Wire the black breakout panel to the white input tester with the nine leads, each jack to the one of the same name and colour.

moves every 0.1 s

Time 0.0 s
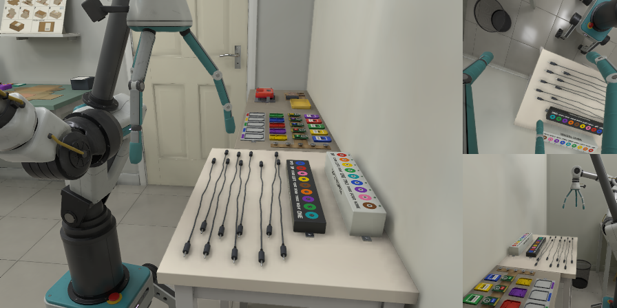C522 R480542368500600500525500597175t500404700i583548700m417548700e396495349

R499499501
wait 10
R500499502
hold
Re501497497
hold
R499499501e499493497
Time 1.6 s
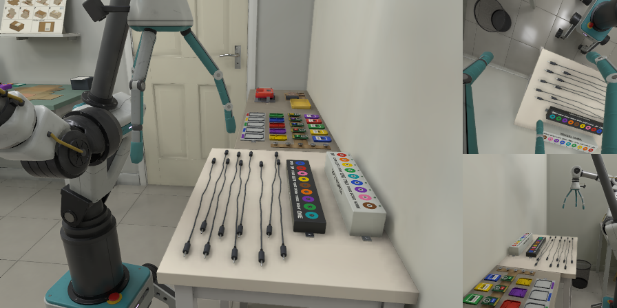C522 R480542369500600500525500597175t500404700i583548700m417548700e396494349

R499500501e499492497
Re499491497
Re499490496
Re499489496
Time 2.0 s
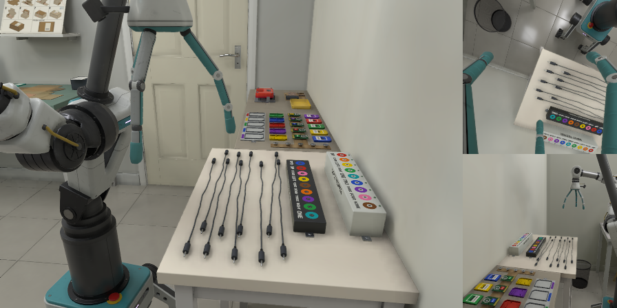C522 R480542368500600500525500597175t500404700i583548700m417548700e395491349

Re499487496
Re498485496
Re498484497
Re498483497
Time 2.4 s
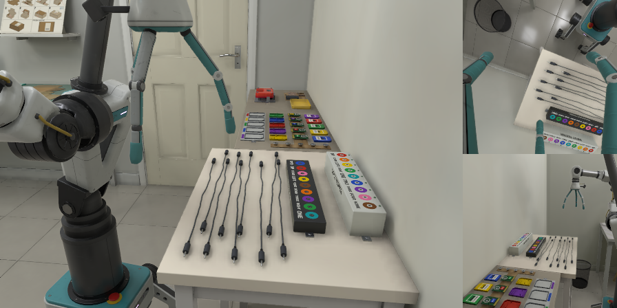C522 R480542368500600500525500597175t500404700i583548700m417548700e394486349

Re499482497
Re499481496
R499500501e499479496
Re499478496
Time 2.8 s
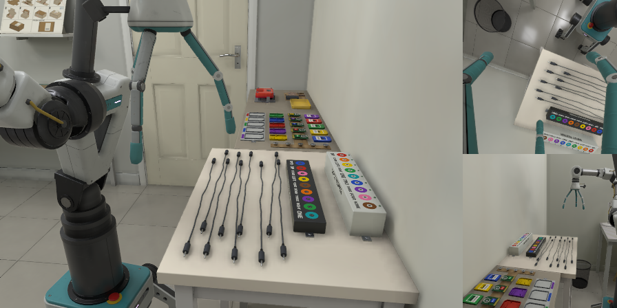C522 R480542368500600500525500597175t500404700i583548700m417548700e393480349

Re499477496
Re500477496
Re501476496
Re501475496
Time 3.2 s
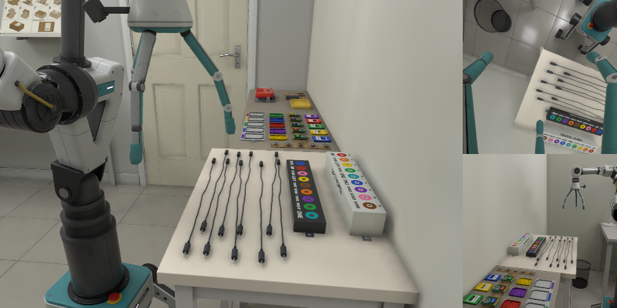C522 R480542368500600500525500597175t500404700i583548700m417548700e393472348

Re501475497
Re502476497
Re502477497
Re503477496
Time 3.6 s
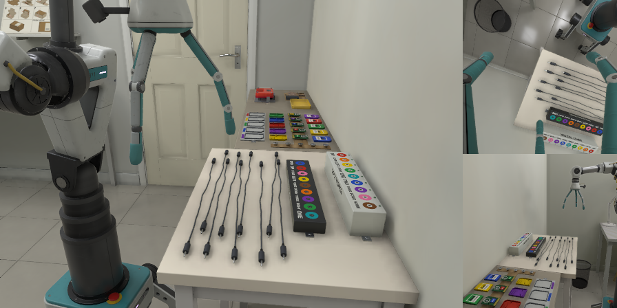C522 R480542368500600500525500597175t500404700i583548700m417548700e393463348

Re503476496
Re504476496
Re504476496
Re505477496
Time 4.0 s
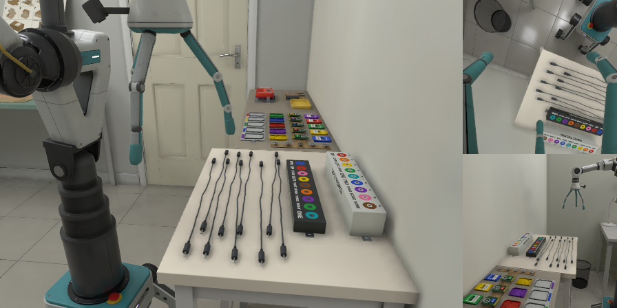C522 R480542368500600500525500597175t500404700i583548700m417548700e394455348

Re505477496
Re505478496
Re506479496
Re506479496
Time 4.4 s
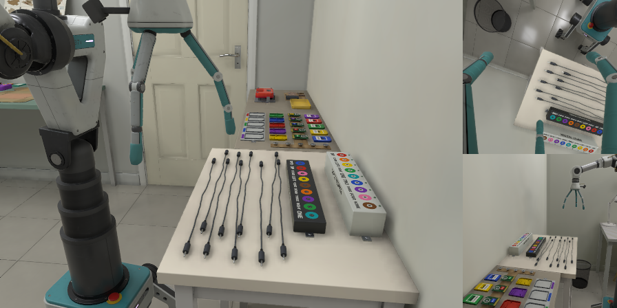C522 R480542368500600500525500597175t500404700i583548700m417548700e396448347

R499498502e506479496
Re507479495
Re507479495
Re508479495
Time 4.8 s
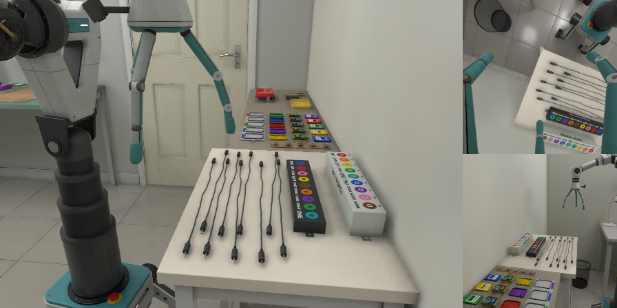C522 R480542368500600500525500597175t500404700i583548700m417548700e398440347

Re509479495
Re509479495
Re510479495
Re510479495
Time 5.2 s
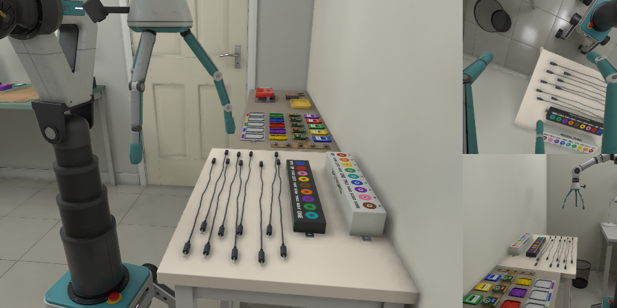C522 R480542368500600500525500597175t500404700i583548700m417548700e402433346

Re511480495
Re511480495
Re511481495
Re511481495
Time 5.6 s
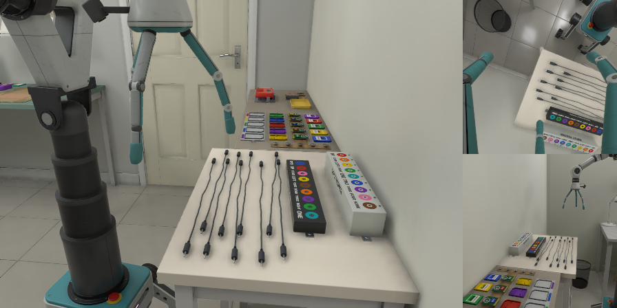C522 R480542368500600500525500597175t500404700i583548700m417548700e405426345

Re511483496
R499498501e510485496
Re509487496
Re508489496
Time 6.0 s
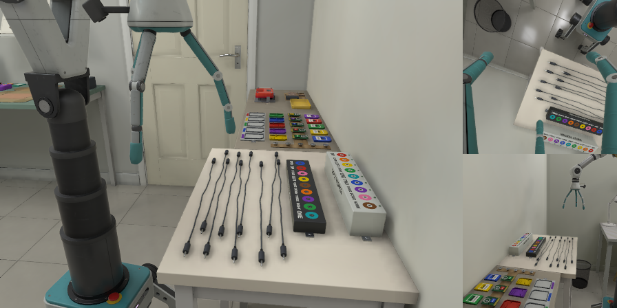C522 R480542368500600500525500597175t500404700i583548700m417548700e409420345

Re507490496
Re507491496
Re506492496
Re506493497
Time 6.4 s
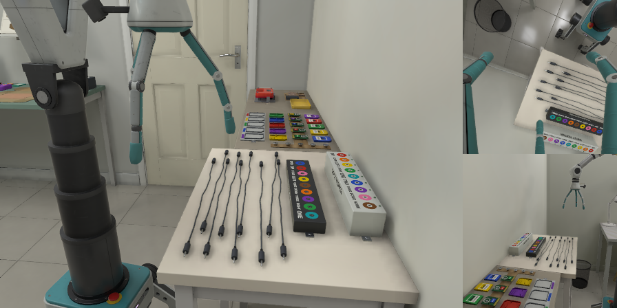C522 R480542368500600500525500597175t500404700i583548700m417548700e412416344

Re505494497
R499498502e504495497
Re503496497
hold
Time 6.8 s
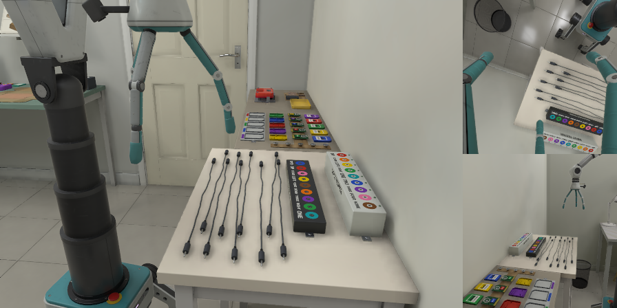C522 R480542368500600500525500597175t500404700i583548700m417548700e414414344

Re502498497
hold
hold
hold
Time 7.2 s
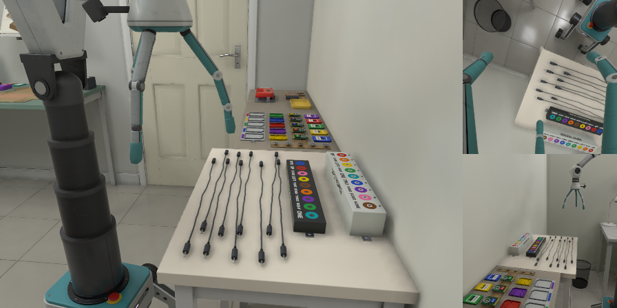C522 R480542368500600500525500597175t500404700i583548700m417548700e415413344

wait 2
R499499501e500501497
Re503498497
Re506495497
Re508493497
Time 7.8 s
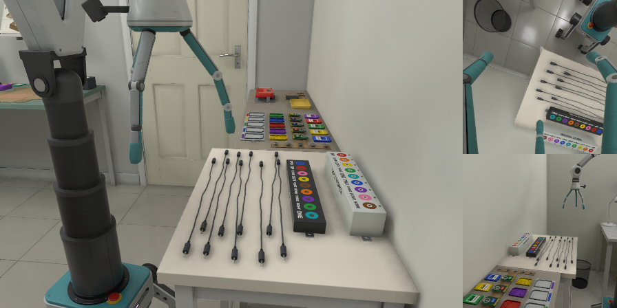C522 R480542368500600500525500597175t500404700i583548700m417548700e416412344

R499498502e508493497
Re506494497
hold
hold
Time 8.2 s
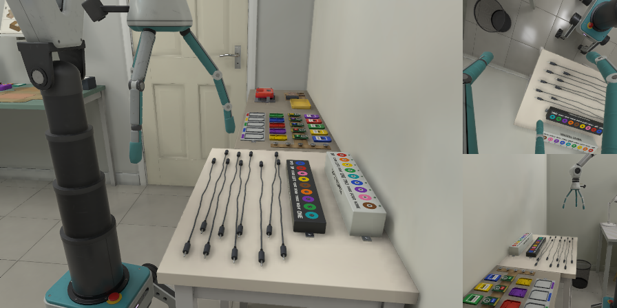C522 R480542368500600500525500597175t500404700i583548700m417548700e419409344

hold
hold
B501502500
B506511500
B513524500
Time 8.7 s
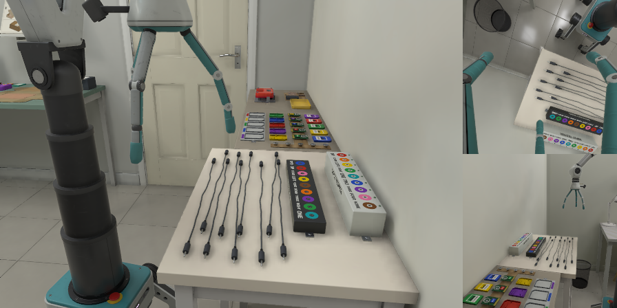C522 R480542369500600501525499597175t500404700i583548700m417548700e420409345

B520537499
B523543499
B522542499
B517531500
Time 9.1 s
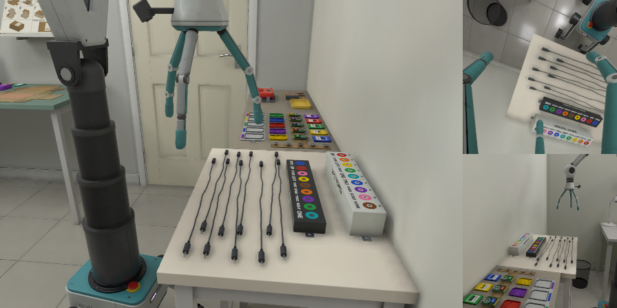C522 R494542384500600500525500597175t500404700i583548700m417548700e434408360

B509514500
hold
hold
hold
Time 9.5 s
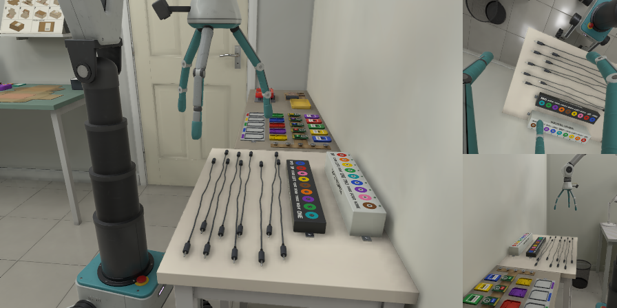C522 R496542387500600500525500597175t500404700i583548700m417548700e434409361

hold
hold
hold
hold
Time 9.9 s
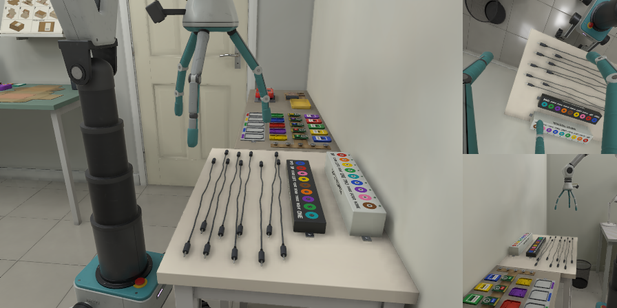C522 R496542385500600501525499597175t500404700i583548700m417548700e435409361

hold
hold
hold
R499499500 B500500500
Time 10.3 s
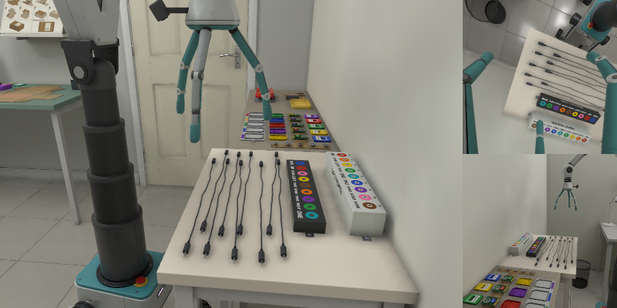C522 R496542386500600500525500597175t500404700i583548700m417548700e435409362

hold
R499497501501501499500
R499495501503503498500e489502494
R499493499505505496500e481502490
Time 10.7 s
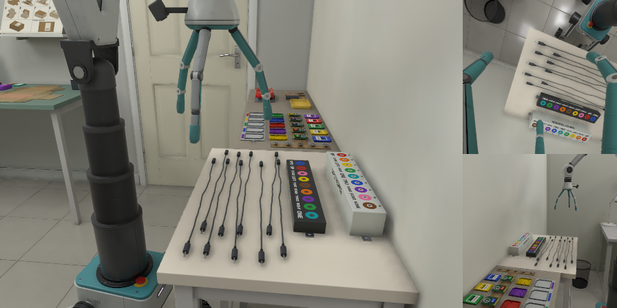C522 R497542386500600501526499596175t500404700i583548700m417548700e434409361

R499490498508507494500e474502488
R501487498510510492500e467504485
R503484497512512489500e459507482
R505482497514514487500e452510480
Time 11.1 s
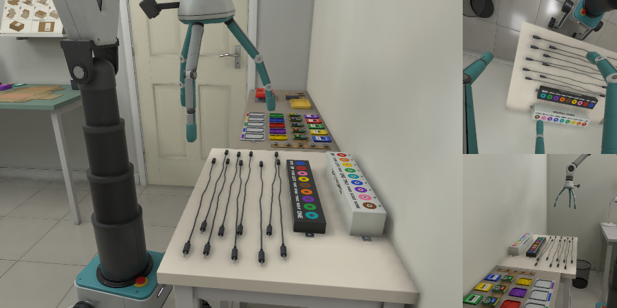C522 R498538386508599510535487593175t500404700i583548700m417548700e426409358

R507480496517516485500e446515478
R509478496519517483500e442521478
R512477496520519481500e439527477
R516476496521520479500e439535478
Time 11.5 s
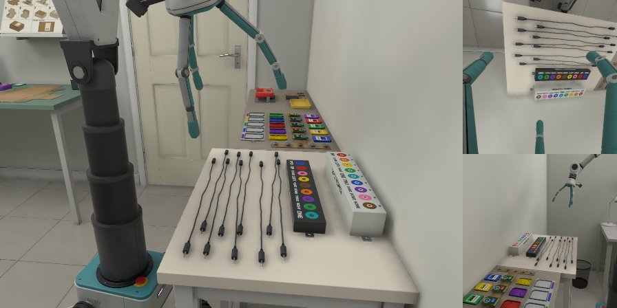C522 R502532385528593525546464581175t500404700i583548700m417548700e409413352

R519475496522522478500e438544478
R522476496524523478500e442552480
R524477497524523478500e446561481
R526481499525523479500e455565484
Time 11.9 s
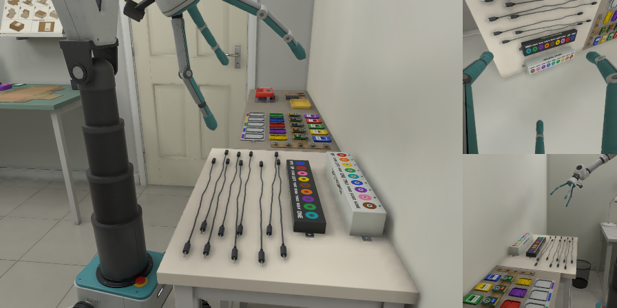C522 R510523384555575536551435557175t500404700i583548700m417548700e392425346

R527485501525523481500e462572486
R528491506525522484500e473576489
R530497512524520487500e483581491
R531503521524518490500e495580493
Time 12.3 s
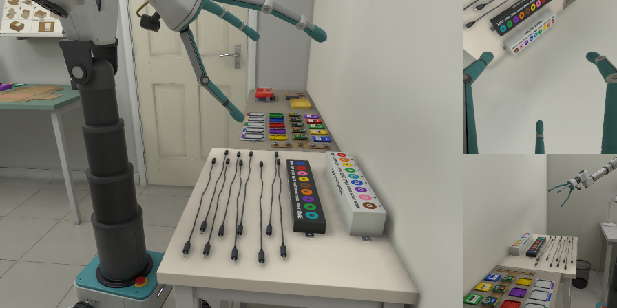C522 R519518384576553538547415525175t500404700i583548700m417548700e382446342

R533508530523515493500e506578496
R533512541521511497500e516572499
R533514550519508500500e526566501
R531515559517504503500
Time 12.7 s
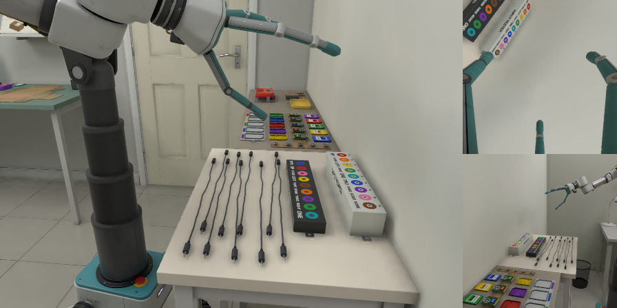C522 R529521394584539538544410497175t500404700i583548700m417548700e385469342

R527515565515501505500
R522515570512498506500
R516514572510495507500
R511513571507494507500
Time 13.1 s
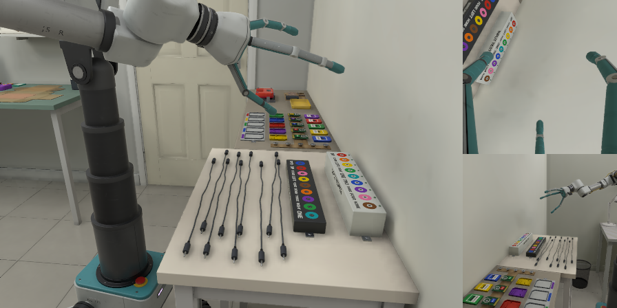C522 R537526415581538544549414484175t500404700i583548700m417548700e398484343

R506511568505492507500
R502510563503492507500
R499508555502492507500
R497507546501493506500
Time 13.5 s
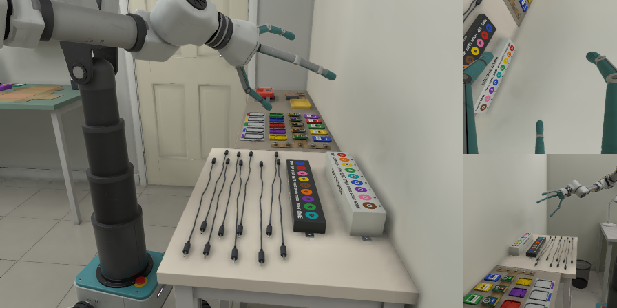C522 R538530435575541552556419484175t500404700i583548700m417548700e410491346

R496505536500494504500
R496503526500496503500
R497501516
hold
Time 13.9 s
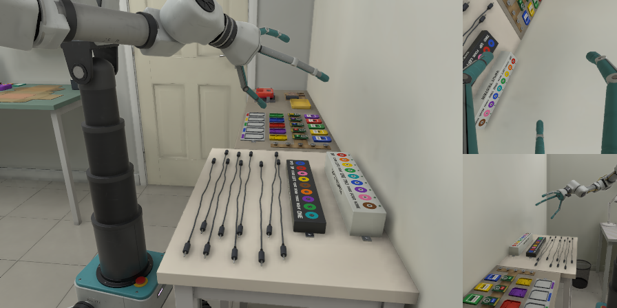C522 R537532444570544556560421487175t500404700i583548700m417548700e416493347

hold
R499499502500499500500
hold
hold
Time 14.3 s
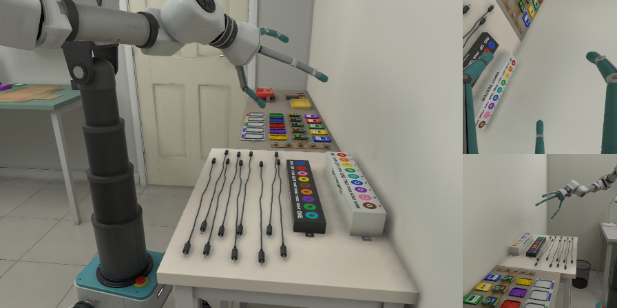C522 R537532445570544556560421487175t500404700i583548700m417548700e416493347

hold
R499499502499500500500
R501499503498499500500
R504500506496498499500e505501501
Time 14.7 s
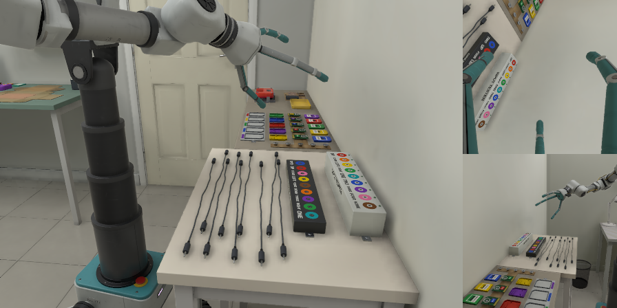C522 R537532445569545556560421488175t500404700i583548700m417548700e416492347

R509501509493496498500e512502503
R512502512489494497500e519504506
R516502516485492496500e526502507
R517503521481489495500e534500510
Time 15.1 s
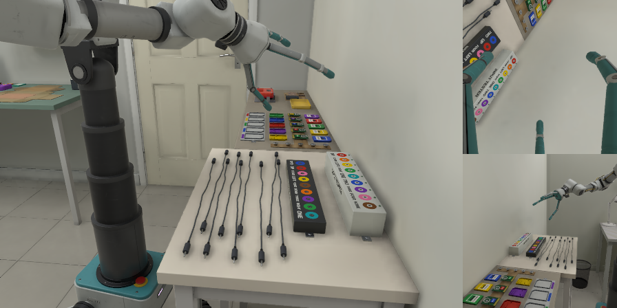C522 R541533448567549555558419501175t500404700i583548700m417548700e422494349

R518504527477485495500e541498512
R517505532474481495500e548494515
R515505538470477496500e556490519
R510506544467472498500e564483525
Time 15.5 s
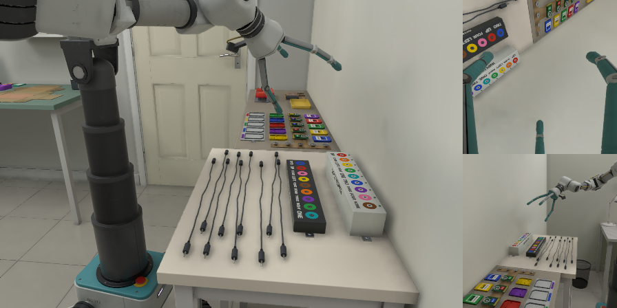C522 R546536457559560553550421535175t500404700i583548700m417548700e436493354

R503508549466468502500e571475531
R492510551467466509500e575464537
R479512548469469518500e575454542
R467511541471475526500e571446546
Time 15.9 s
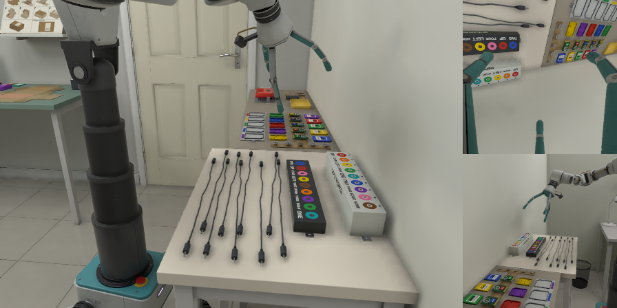C522 R543541472535582545538443573175t500404700i583548700m417548700e459485365

R456508531473482531500e563442548
R449502520474490534500e554440549
R445495511474495534500e545440549
R445487503474499533500e539441551
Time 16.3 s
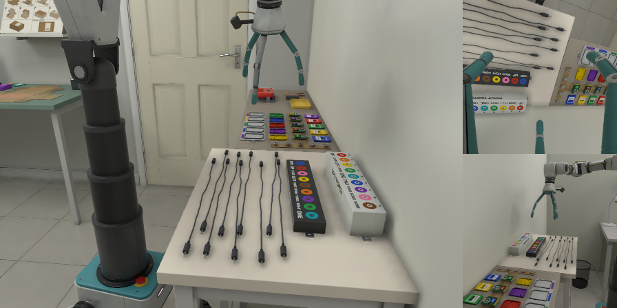C522 R525543476499597523541480589175t500404700i583548700m417548700e478467380

R447480498473501531500
R450475494474501527500e525445549
R454471493475501524500e518449544
R460470492478501520500e513453540
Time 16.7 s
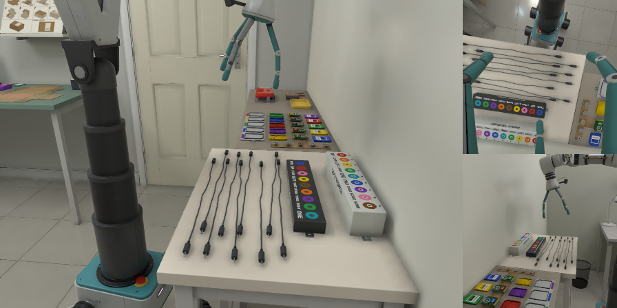C522 R509536473471596496543516589175t500404700i583548700m417548700e486450395

R466472493481502516500e509463534
R473475494484502513500e506471528
R481480496488501510500e503479520
R488487498e502487514
